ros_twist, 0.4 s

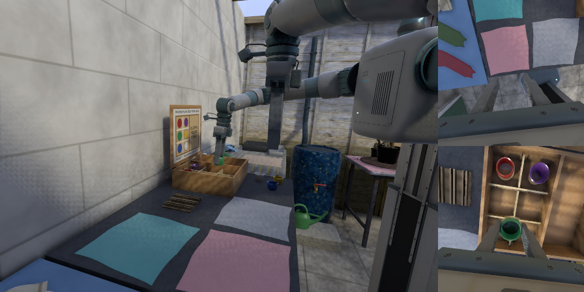R 619 -298 143, 8 -2 -100, -27 -96 0, 48. L 482 220 329, 0 0 -100, -27 -96 0, 59. Base. Camera 598 725 409, 2 -98 -19, -100 -3 4

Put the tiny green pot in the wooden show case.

right_twist: {linear: {x: 0.103, y: 0.038, z: -0.104}, angular: {x: 0.00, y: 0.00, z: 0.00}}
right_gripper: {position: 0.044}
left_twist: {linear: {x: 0.000, y: 0.001, z: 0.000}, angular: {x: 0.00, y: 0.00, z: 0.00}}
left_gripper: {position: 0.059}
cmd_vel: {linear: {x: 0.000, y: 0.000}, angular: {z: 0.000}}
